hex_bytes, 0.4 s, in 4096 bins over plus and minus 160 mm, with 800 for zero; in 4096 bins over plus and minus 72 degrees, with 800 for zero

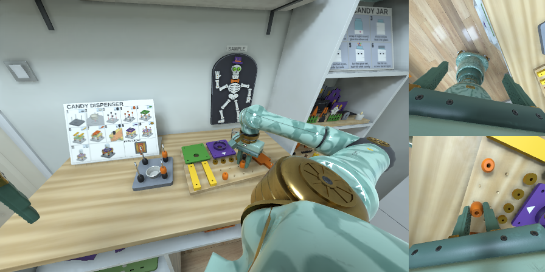R 162 398 428, -1 100 0, -76 -1 65, 25. L -280 195 54, 0 100 0, 51 0 86, 110. Base. Head -60 32. Camera 481, 0 53 85, 100 0 0

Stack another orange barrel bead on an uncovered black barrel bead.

A99BAB6CD80A7FC7D1D88800800800800800800000800800800800800
